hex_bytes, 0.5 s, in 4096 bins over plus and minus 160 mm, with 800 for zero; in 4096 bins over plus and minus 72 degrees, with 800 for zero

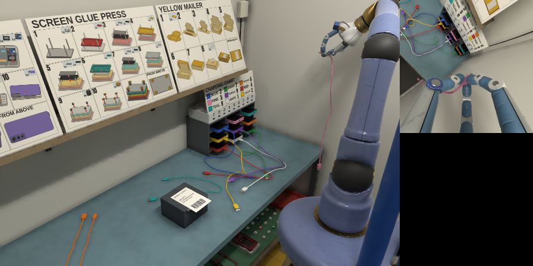R 488 294 1291, -54 70 47, 31 -36 88, 8, tips 0 -12 146, 8 4 144, -11 8 147. Base. Camera 759, 0 45 89, 100 0 0

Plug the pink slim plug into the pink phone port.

800800800800800800FFF800800800800800800800800800800800800
